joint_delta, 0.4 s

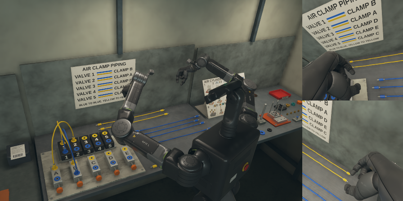R joints 106 63 -83 83 88 -71 36, 561 -374 338, 5 29 -95, 99 -16 0, 12, tips 15 28 125, 15 67 125, 7 43 74, -10 41 66, -21 39 60. L joints 94 13 -63 74 59 -87 61, 597 -7 338, 1 -25 -97, -100 -3 0, 12, tips 15 -28 124, 15 -67 125, 6 -43 74, -10 -40 66, -22 -39 60. Torso joints 334. Base. Camera -376 851 1110, 60 -61 -52, -69 -72 5

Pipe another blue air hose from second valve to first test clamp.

R500495499497498500501501t500500500i500500500m500500500r500500499l500500500 L499501501497500503497501t500501500i500500500m500500499r500500500l500500500 B473476439
